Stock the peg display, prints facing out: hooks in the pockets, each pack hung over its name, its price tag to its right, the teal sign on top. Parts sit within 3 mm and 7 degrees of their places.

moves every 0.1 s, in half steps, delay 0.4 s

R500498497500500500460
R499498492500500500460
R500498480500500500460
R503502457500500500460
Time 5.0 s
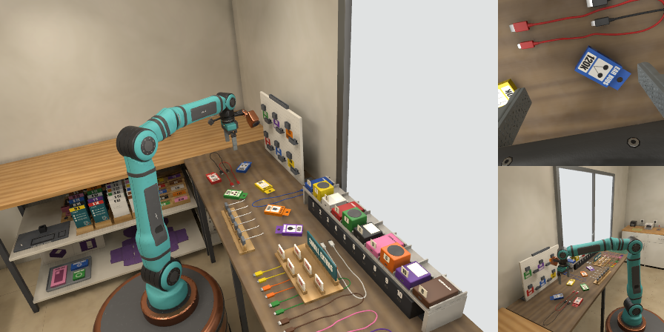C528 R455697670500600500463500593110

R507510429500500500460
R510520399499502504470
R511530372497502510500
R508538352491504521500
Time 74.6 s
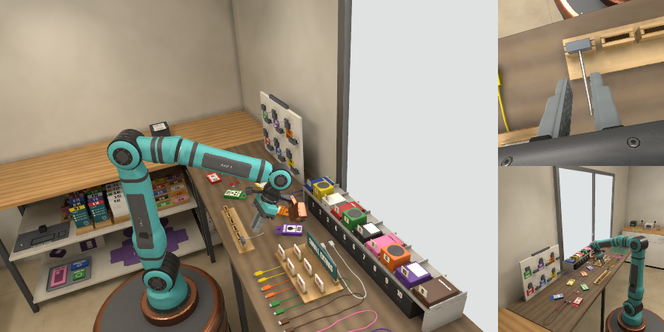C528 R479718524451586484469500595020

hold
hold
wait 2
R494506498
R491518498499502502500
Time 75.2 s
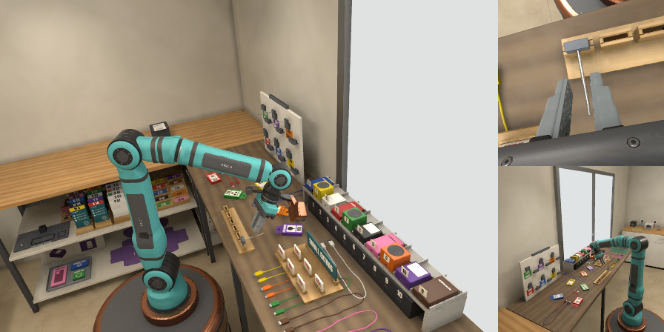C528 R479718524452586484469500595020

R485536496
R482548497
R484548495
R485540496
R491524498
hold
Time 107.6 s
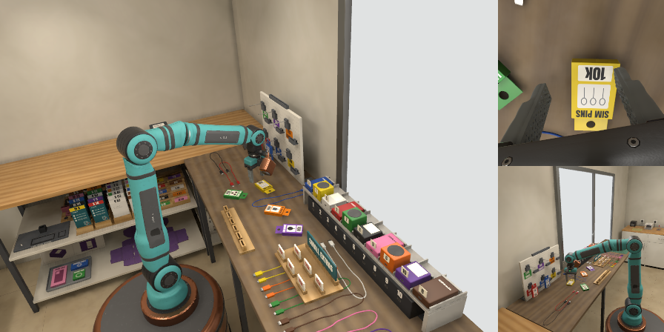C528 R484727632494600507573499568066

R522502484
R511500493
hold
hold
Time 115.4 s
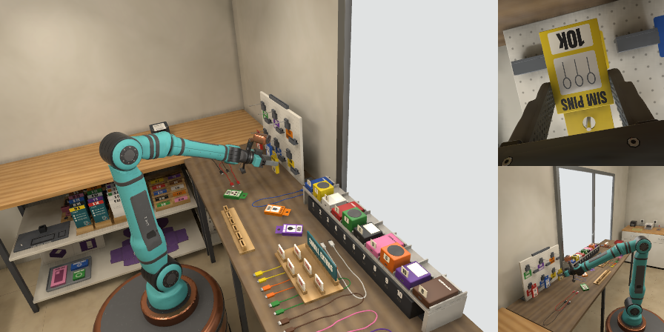C528 R509713646586541531466500594055

hold
hold
hold
R500498497500500500511
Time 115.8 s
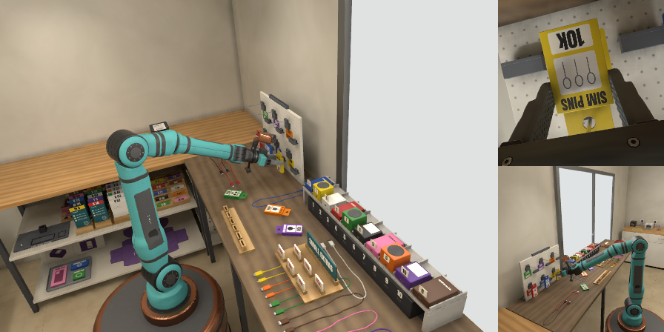C528 R515714648586542531466500594055

hold
hold
hold
hold
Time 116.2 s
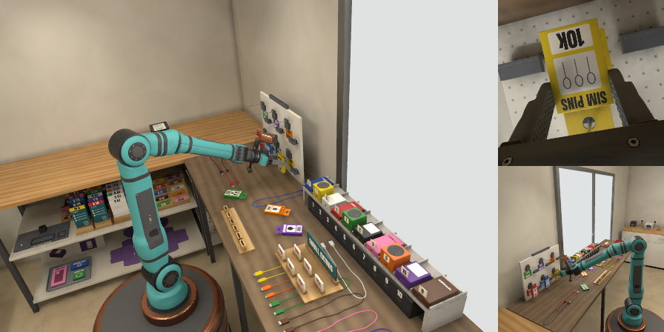C528 R516714649586541531466500594055

hold
R488492496
R475484490
R453472482
R435462470
R421448449499500504500
R415440427497500508500
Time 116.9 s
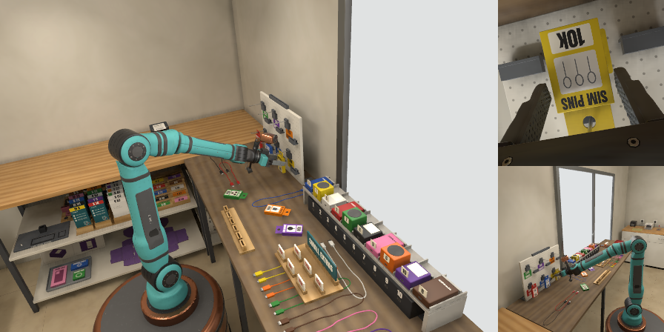C528 R515714649586541531466500594066

R421434403496500512500
R429436386493500515500
R440444375494500518500
R449452370494500518500
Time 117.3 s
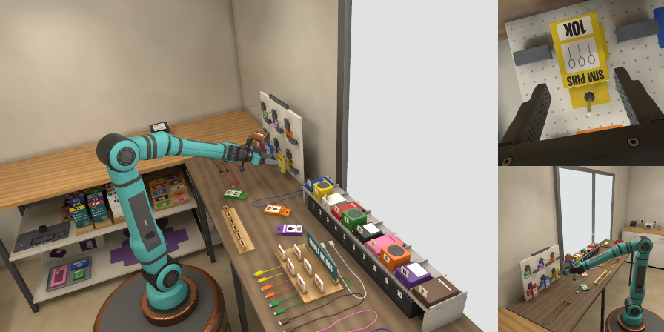C528 R505708644585542531466500594066

R458462364494500518500
R465470359494502518500
R471480354495502516500
R477486350493500515500
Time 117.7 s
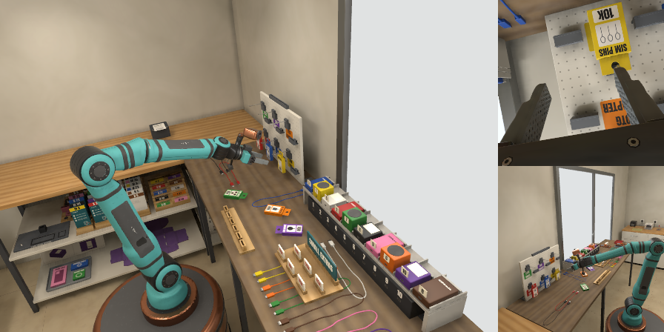C528 R494698626582550529466500594066

R482494350494500511500
R488498352
R492504357
R495508362
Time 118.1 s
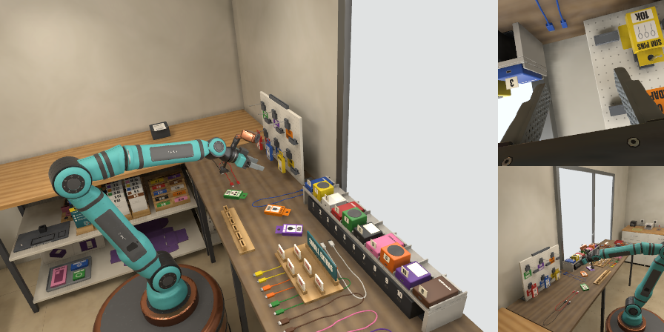C528 R489694603577558527467499594066

R500514366
R503518368
R506520368
R506522368
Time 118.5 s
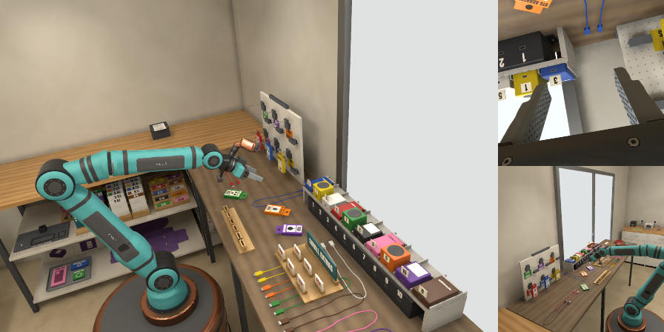C528 R487694580574561527466500594066

R506526368
R504528367
R507532364
R507532361
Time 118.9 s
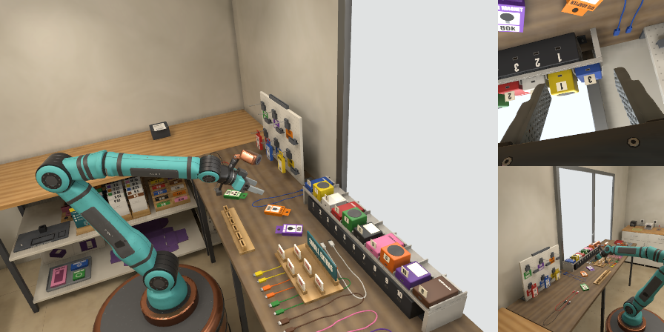C528 R487696559574561527466500594066

R506534355
R504534348
R500534340
R495530337
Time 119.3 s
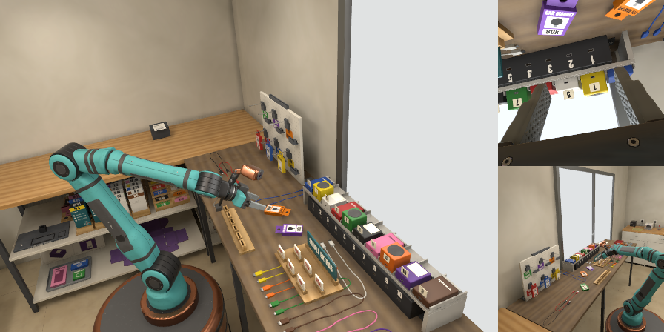C528 R488701539575561527466500594066

R486520345
R478508362
R476500393
R478494427
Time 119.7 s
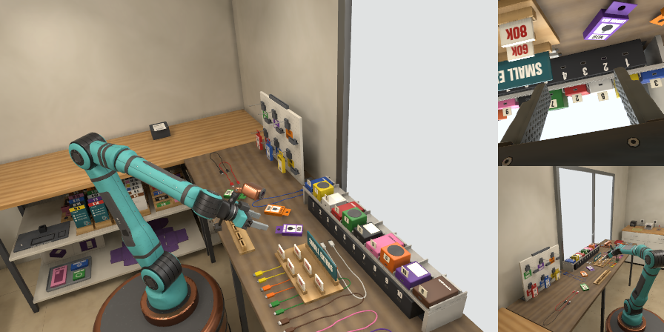C528 R489706515575561526467500594066

R483496459
hold
hold
hold
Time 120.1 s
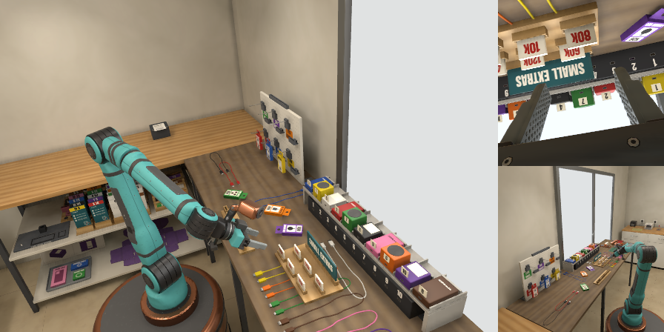C528 R486707494575561526467500594066

hold
R509498495500500500493
R523500487502500497500
R547516476505500486500
R566534467510502477500
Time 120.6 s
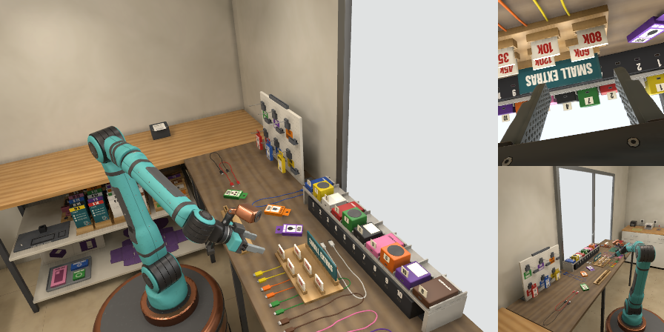C528 R484707490575561526467500594066

R577550463512502469500
R579554463513502467500
R566546470509502472500
R548534477506500482500
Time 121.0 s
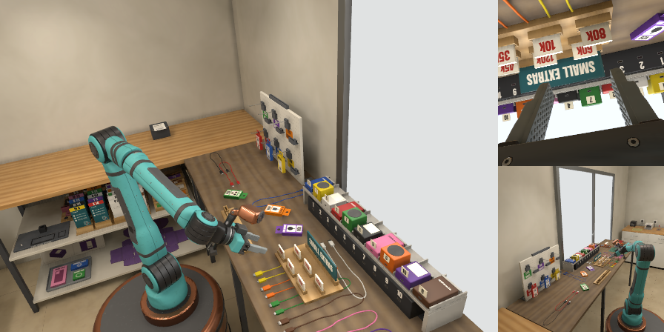C528 R488707489576560527467500594059

R527518488
R512506494501500496500
R503500500
hold
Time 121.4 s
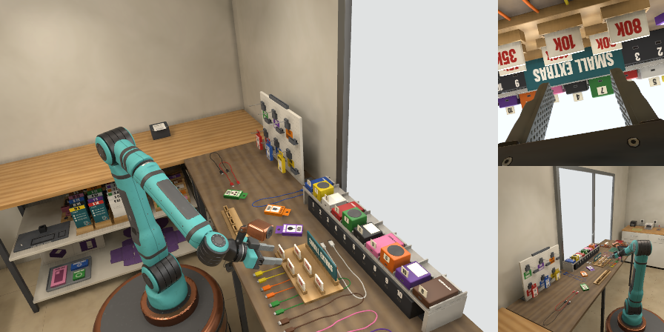C528 R500715483584545529467499595059

hold
hold
hold
hold
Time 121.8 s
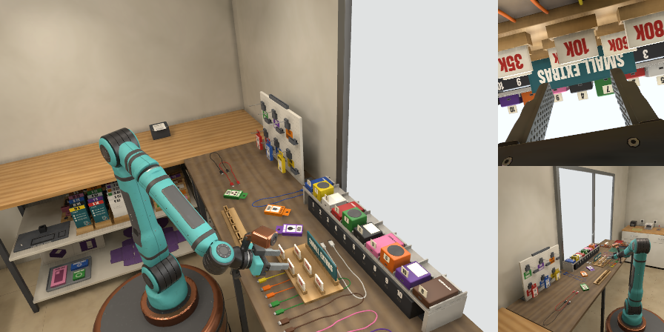C528 R504718482586541530467500595059

R498496503
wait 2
R502506504
R508516506
R518530509
R524540511
R524540511
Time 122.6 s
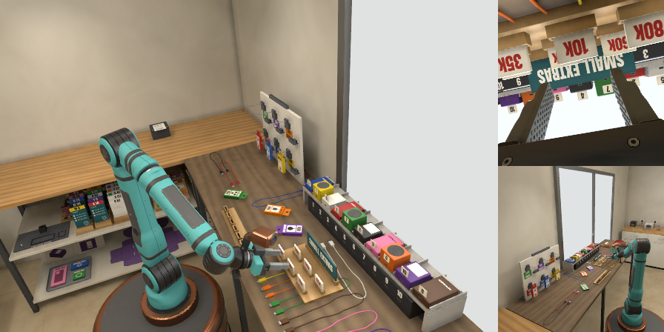C528 R504718482586541530468500595059

R518534509
R511520506
hold
hold
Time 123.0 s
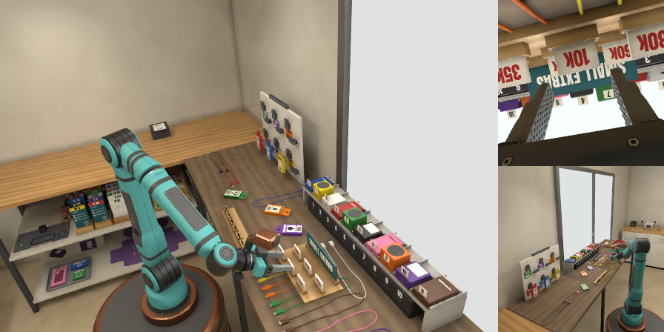C528 R506722483586541530468500595059

hold
R497498500500500497482
hold
hold
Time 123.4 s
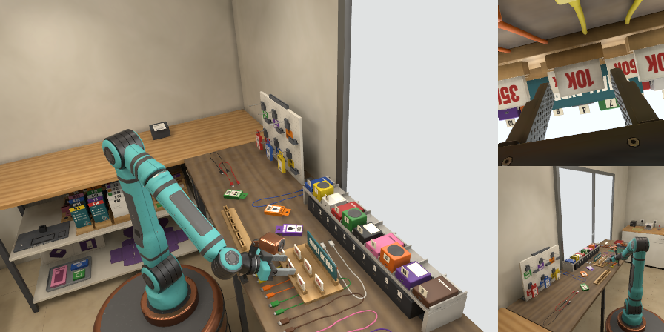C528 R509727484586541530468500595059

R499498502500500500500
hold
R499498502500500500494
R499498502500500500500
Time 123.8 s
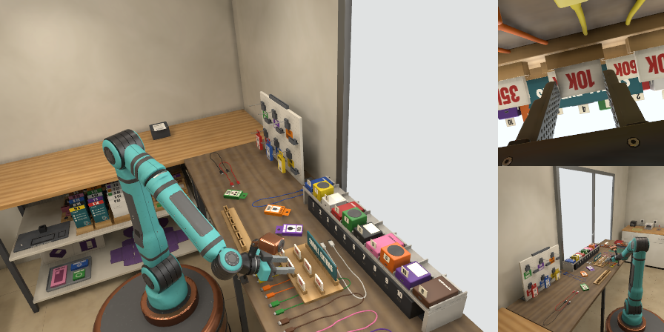C528 R509727484587540530468500595045

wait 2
R497484500
R498468503
R496444505
R493422515
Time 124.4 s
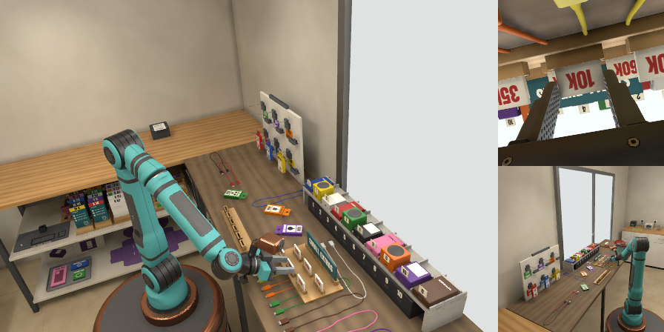C528 R509727484587540530468500595045

R489400537
R484382563
R480374591
R481374612
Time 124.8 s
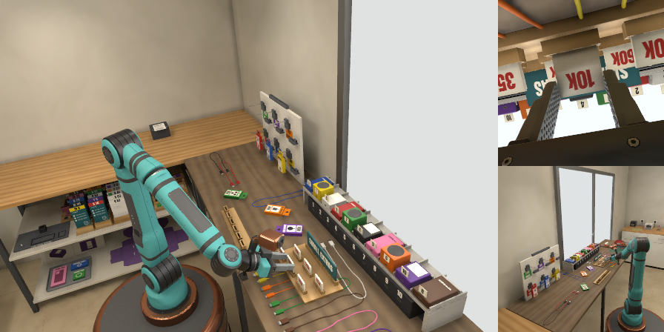C528 R509722484587540530467500595045

R486380626
R490388637
R495396643
R499402648
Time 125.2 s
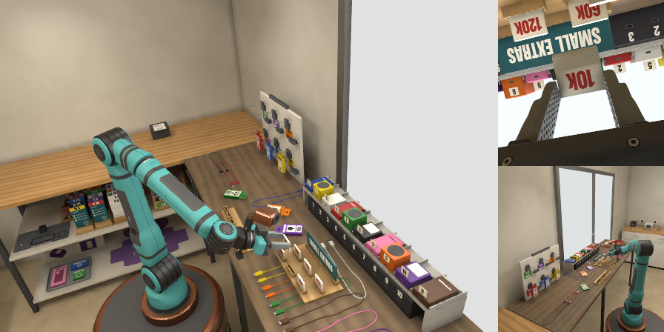C528 R507704494586541530468500595045

R502410654
R507420657
R513428659
R518438660
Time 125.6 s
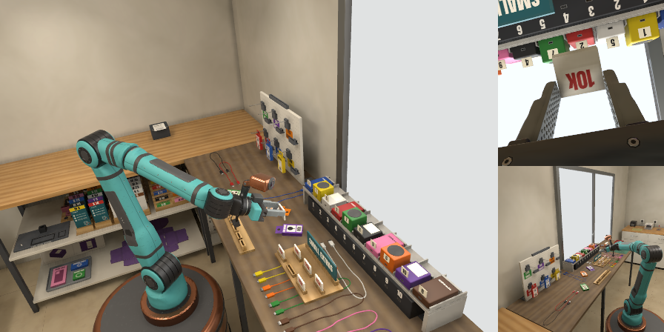C528 R506687516586541529468500595045

R519450659
R522458658501496498500
R526470659
R531480666
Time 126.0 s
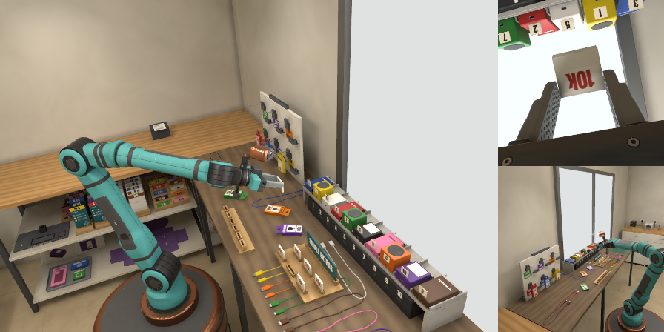C528 R508674541587541529468500595045

R534492665
R533502663
R531514653500496500500
R528524643
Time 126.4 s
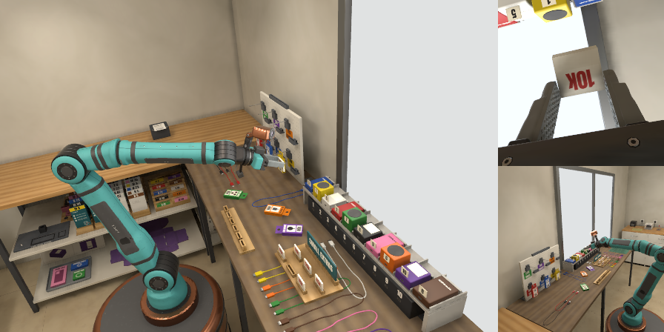C528 R512668566586541530467500595045

R527534632
R527542622
R525552615
R522562608
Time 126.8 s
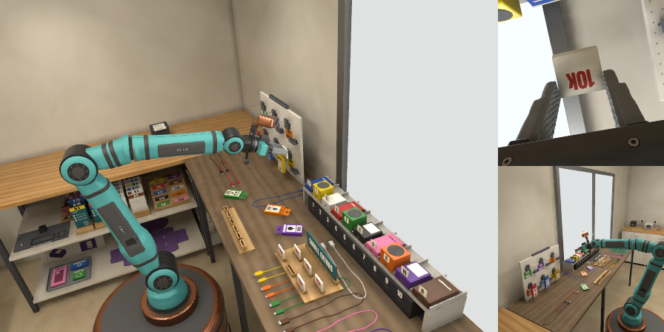C528 R517669590586541530467501594045

R518570600
R516578593
R514588584
R511596577
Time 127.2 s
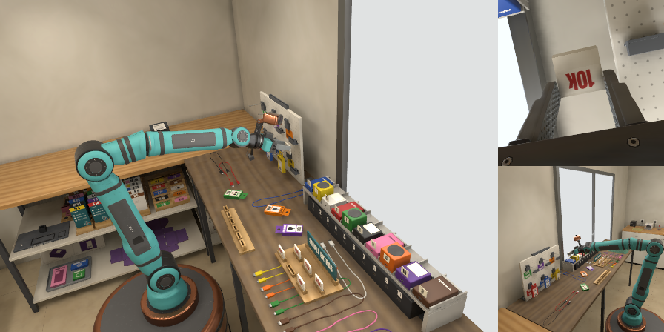C528 R522676610586541531466501594045

R508600565
R507604553
R507590541
R508568526
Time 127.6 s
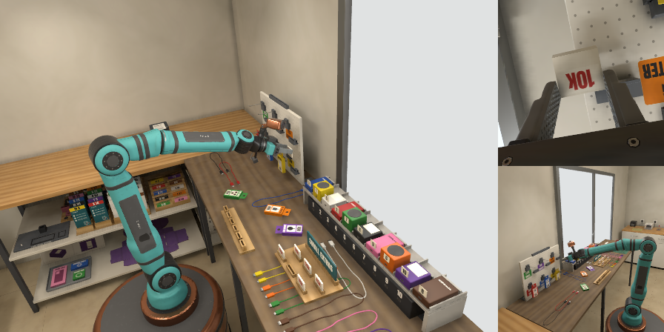C528 R525688625586541531466501594045

R507540513
R504518505
R502506501502500501500
hold
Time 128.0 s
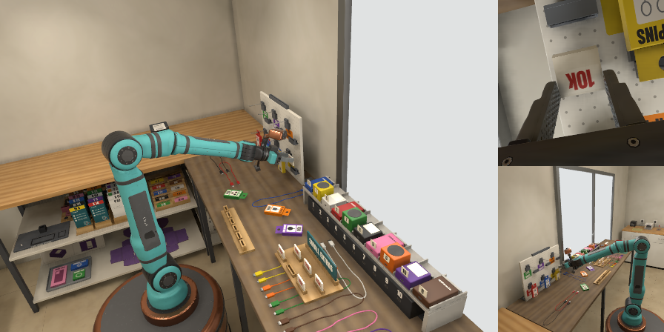C528 R526705633586541531466501594045

hold
hold
hold
hold
